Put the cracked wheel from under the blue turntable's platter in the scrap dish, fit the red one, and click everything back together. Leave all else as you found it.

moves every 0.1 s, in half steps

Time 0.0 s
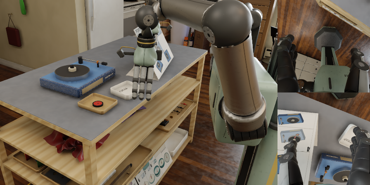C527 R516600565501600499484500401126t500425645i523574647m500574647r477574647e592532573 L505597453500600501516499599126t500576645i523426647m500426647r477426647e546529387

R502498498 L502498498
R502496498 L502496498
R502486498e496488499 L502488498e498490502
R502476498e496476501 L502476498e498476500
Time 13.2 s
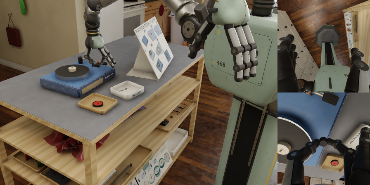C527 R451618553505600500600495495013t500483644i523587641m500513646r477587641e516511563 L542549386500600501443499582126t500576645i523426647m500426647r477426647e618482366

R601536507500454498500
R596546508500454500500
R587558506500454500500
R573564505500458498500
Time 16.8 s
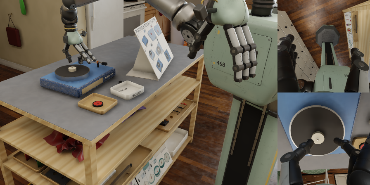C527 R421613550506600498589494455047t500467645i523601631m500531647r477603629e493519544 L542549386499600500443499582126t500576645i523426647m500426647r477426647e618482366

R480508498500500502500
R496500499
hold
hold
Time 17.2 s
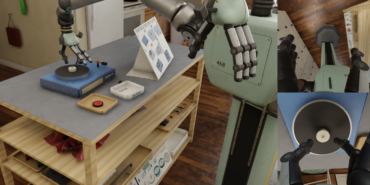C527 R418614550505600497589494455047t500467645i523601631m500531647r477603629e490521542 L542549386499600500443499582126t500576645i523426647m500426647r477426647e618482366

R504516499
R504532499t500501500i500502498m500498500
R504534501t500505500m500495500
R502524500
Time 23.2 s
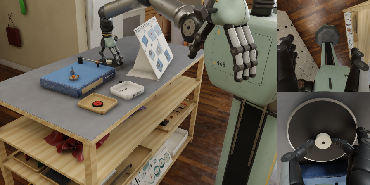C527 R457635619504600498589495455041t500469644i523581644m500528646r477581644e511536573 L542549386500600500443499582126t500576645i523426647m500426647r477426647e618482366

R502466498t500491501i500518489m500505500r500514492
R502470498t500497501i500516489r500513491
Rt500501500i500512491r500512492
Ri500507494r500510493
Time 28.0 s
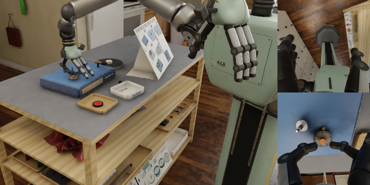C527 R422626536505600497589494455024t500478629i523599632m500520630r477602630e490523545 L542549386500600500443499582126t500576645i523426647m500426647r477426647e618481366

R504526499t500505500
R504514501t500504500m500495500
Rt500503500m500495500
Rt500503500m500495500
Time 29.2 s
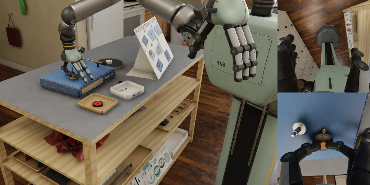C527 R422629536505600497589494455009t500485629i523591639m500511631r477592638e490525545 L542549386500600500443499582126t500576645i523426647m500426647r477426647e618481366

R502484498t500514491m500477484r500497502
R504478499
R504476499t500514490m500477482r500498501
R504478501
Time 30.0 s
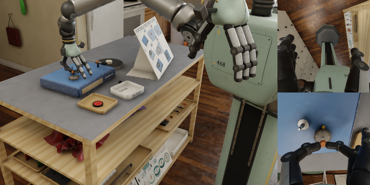C527 R422623536505600497589495455009t500485629i523588640m500511631r477585642e491522545 L542549386500600500443499582126t500576645i523426647m500426647r477426647e618481366

hold
R504494499r500497501
R514480503
R527464508r500496502
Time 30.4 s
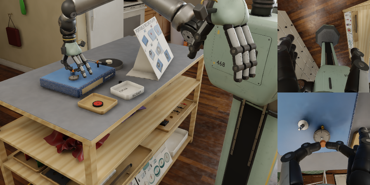C527 R423620536505600497589495455009t500485629i523583643m500511631r477581644e492521546 L542549386500600500443499582126t500576645i523426647m500426647r477426647e618481366

R549466519
R568484527i500499500r500497501
R570518527
R561546521
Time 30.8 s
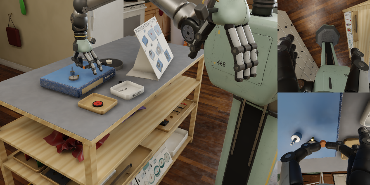C527 R435619541504600497589495455009t500485629i523582643m500511631r477578645e502519557 L543549386499600501443499582126t500576645i523426647m500426647r477426647e618481366

R538558512i500497501
R518554504502500498500
R508540500i500496502
R506526499
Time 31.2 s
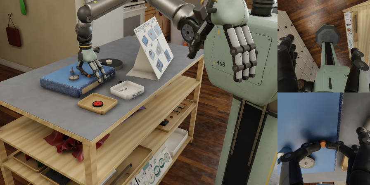C527 R439631543505600498589495455009t500485629i523579644m500511631r477578645e502525561 L542549386500600500443499582126t500576645i523426647m500426647r477426647e618481366

R504510501
hold
hold
hold
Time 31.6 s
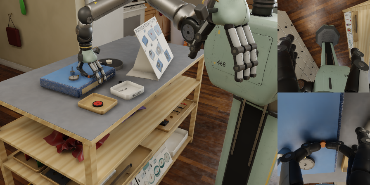C527 R440632542505600498589495455009t500485629i523578645m500511631r477578645e502526562 L543549386499600500443499582126t500576645i523426647m500426647r477426647e618481366

R504500501t500511494m500482488
R504498501t500504498m500493497
Rt500499500m500499500
Rm500501500
Rt500499500
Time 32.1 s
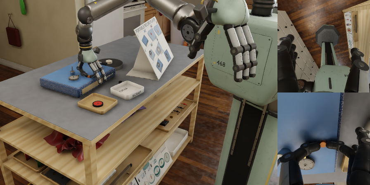C527 R440632543505600498589495455012t500483629i523578645m500513631r477578645e502526562 L542549386500600500443499582126t500576645i523426647m500426647r477426647e618481366

Rt500499500m500501500
R502492500t500497500m500502500
R502488500t500492501i500508496m500508499r500508496
R502482500t500489500i500514492m500511499r500514492
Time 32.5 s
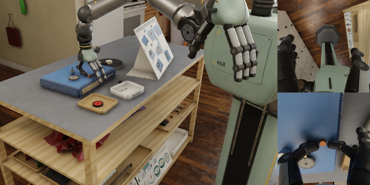C527 R440630543505600498589495455020t500479629i523581644m500517631r477581643e502525562 L542549386500600500443499582126t500576645i523426647m500426647r477426647e618481366

R504476499t500489501i500517489m500512499r500514492
R501462496t500489501i500515489m500511500r500513492
R495450495t500490503i500511492m500511502r500510493
R471444490500500502500t500493501r500508494
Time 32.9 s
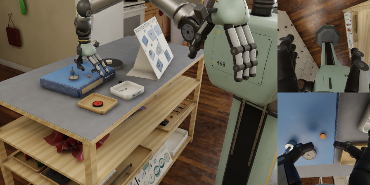C527 R438622542505600498589495455045t500468631i523598632m500530632r477596634e504522560 L542549386499600500443499582126t500576645i523426647m500426647r477426647e618481366

R451450481500500502500t500496500i500504497m500504501r500507495
R434474474502500502500i500503498r500505496
R432502471
R451520479
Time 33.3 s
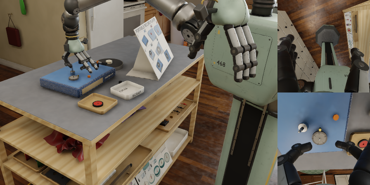C527 R426618537504600499589496455049t500465630i523603629m500533632r477602630e495519549 L542549386499600500443499582126t500576645i523426647m500426647r477426647e618481366

R474528488
R493518496
hold
hold
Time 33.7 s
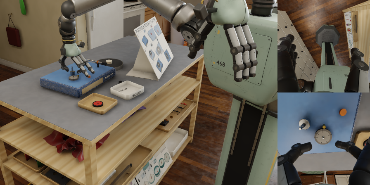C527 R422622536504600498589496455050t500465630i523602629m500533632r477602629e491522545 L542549386499600500443499582126t500576645i523426647m500426647r477426647e618481366

hold
R502522498
R502542500
R502544502
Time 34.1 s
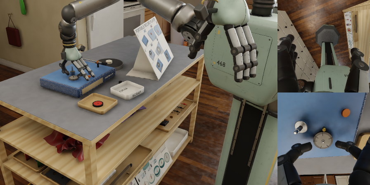C527 R422628536504600499589496455050t500465630i523602629m500533632r477602629e490524546 L542549386500600500443499582126t500576645i523426647m500426647r477426647e618481366

R502528500t500502499m500499499
R504514499t500505499m500495499
R504504499
R502500498t500506499m500496499
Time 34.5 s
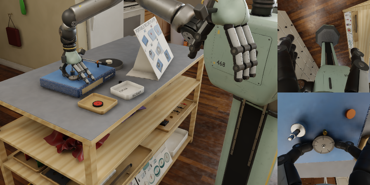C527 R422632536503600498589496455045t500468629i523602629m500530631r477602629e489526546 L542549386499600500443499582126t500576645i523426647m500426647r477426647e618481366

R502502498t500499501m500499500r500499501
Rt500501500i500497502m500496498r500495504
Ri500493506m500494498r500494505
Rt500505499m500491497r500494505
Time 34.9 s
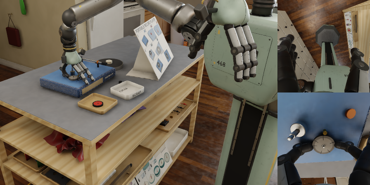C527 R422632536503600499589497455044t500468629i523599633m500530631r477598633e489527546 L542549386499600500443499582126t500576645i523426647m500426647r477426647e618481366

Ri500494505r500494505
R504498501i500494505r500494505
R504496501i500493505r500493505
R504494501r500493504
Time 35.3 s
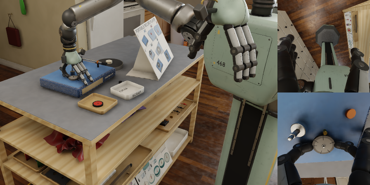C527 R422632536503600498589496455043t500469629i523593638m500529631r477593638e489526546 L542549386500600500443499582126t500576645i523426647m500426647r477426647e618481366

R502492498
R502490500r500494504
R502488500r500493504
R502480498
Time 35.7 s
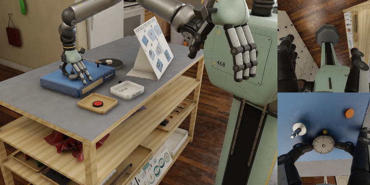C527 R422630536504600498589496455043t500469629i523587641m500529631r477586642e490526546 L542549386500600500443499582126t500576645i523426647m500426647r477426647e618481366

R504474499
R504470499r500497501
R504472499r500497501
R504482501
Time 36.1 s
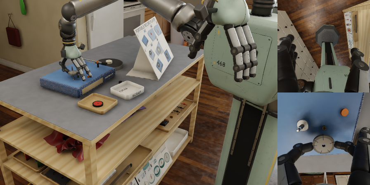C527 R422624536503600498589496455043t500469629i523587642m500529631r477580644e491523546 L542549386500600500443499582126t500576645i523426647m500426647r477426647e618481366

Rr500497501
hold
hold
R526484495500498500500
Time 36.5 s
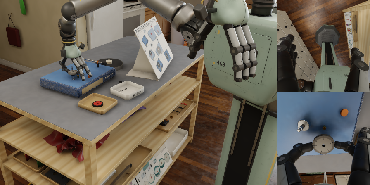C527 R422624536504600499589496455043t500469629i523587642m500529631r477577645e491523546 L542549386500600500443499582126t500576645i523426647m500426647r477426647e618481366

R555474493500494500500t500504499i500503498m500494499r500502499
R582478489498484500500i500504497r500503499
R603486487499474496500i500505497r500505498
R611494487499468494500t500503499i500505496m500494498r500505498
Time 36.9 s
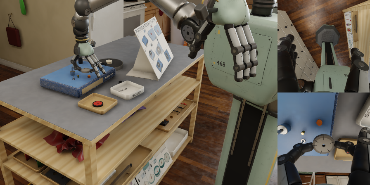C527 R440620534505600498595495468043t500469629i523588641m500530631r477581644e502519557 L543549386499600500443499582126t500576645i523426647m500426647r477426647e618481366

R611498487499466494500i500506496r500505498
R614500485499466494500m500495498r500504498
R614498485499466494500r500503498
R615498486499466494500i500503497r500502498
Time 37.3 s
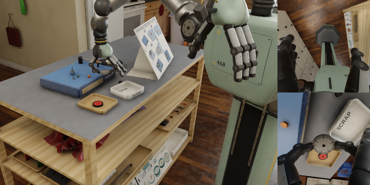C527 R464621531509600499599491494044t500469629i523592638m500530631r477585641e515516566 L542549386500600501443499582126t500576645i523426647m500426647r477426647e618481366

R614502485499468494500r500502499
R605516486501470494500r500502499
R595530487501474496500i500503497
R565542491501486496500
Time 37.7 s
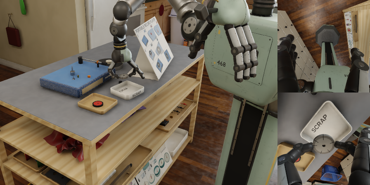C527 R486625528511599502598489514044t500469629i523589640m500530631r477588640e524513569 L543549386500600501443499582126t500576645i523426647m500426647r477426647e617481366

R535544497500496498500
R515530499
R506510499
hold
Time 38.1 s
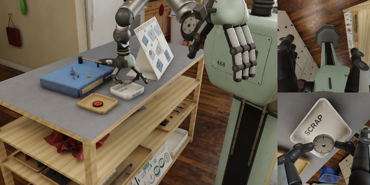C527 R488631528512599502598488515044t500469629i523589640m500530631r477588640e522515570 L542549386500600500443499582126t500576645i523426647m500426647r477426647e617481366

hold
hold
R511520506500502500500
R517540514500504500500
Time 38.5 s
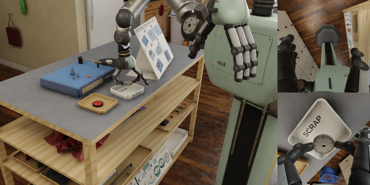C527 R490634529512599502598488514044t500469629i523589640m500530631r477588640e522516570 L542549386499600500443499582126t500576645i523426647m500426647r477426647e617481366

R514548511
R507544504
R504532499
R502520498
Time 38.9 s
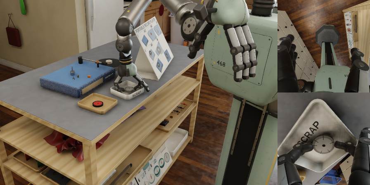C527 R491642530512599502598488513044t500469629i523589640m500530631r477588640e518521571 L542549386500600500443499582126t500576645i523426647m500426647r477426647e617481366

R502508500
hold
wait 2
R502498498t500502499i500504497m500496499r500501499
R502496498t500501500i500502499m500499500r500501500
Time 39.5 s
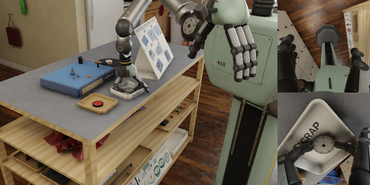C527 R491643530512599502598488513044t500469629i523589640m500530631r477588640e518522572 L542549386500600500443499582126t500576645i523426647m500426647r477426647e617481366

Rt500499500i500501500m500501500r500500501
R502494500r500499500
Rt500499500m500501500
R502494498t500498500
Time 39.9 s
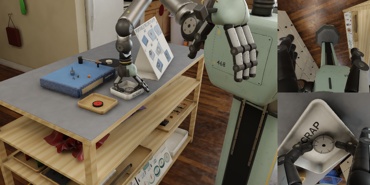C527 R491643530512599502598488513046t500468629i523589640m500532631r477586642e518521572 L542549386500600500443499582126t500576645i523426647m500426647r477426647e617481366

R504488499t500497501m500502502r500497501
R504482501i500501499r500504497
R502474498i500505497m500501501r500508494
R502466498i500506496r500515490
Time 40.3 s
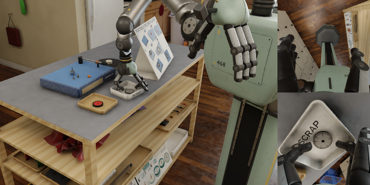C527 R491639530512599502598488513051t500465630i523587641m500534633r477582644e520519571 L542549386500600500443499582126t500576645i523426647m500426647r477426647e617481366

R504460501i500512491r500516489
R500458498500502500500i500508494m500500499r500512491
R482470480500506500500t500501500r500508494
R461484461500514502500i500504497
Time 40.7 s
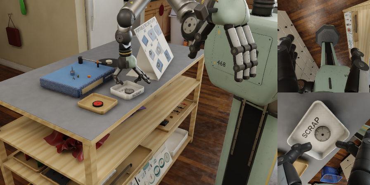C527 R489632528512599502599488511051t500465630i523595635m500533632r477594636e522515571 L543549386499600500443499582126t500576645i523426647m500426647r477426647e617481366

R442490445499530504500
R430490434501542506500i500504497r500504497
R431492432501546506500i500504496r500504496e436556484
R434492435500544508500i500504496r500504496e438548475
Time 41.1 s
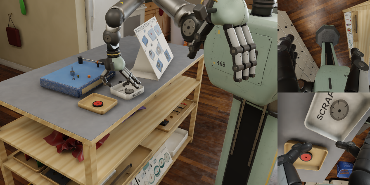C527 R475630515509600499598491483050t500466630i523599633m500533632r477598633e510526568 L542549386500600500443499582126t500576645i523426647m500426647r477426647e617482366

R439492440500540508500e442528465
R444496445503538507500i500502498r500502498e446488446
R448500448501534506500e453464433
R457508454501520504500e461472441
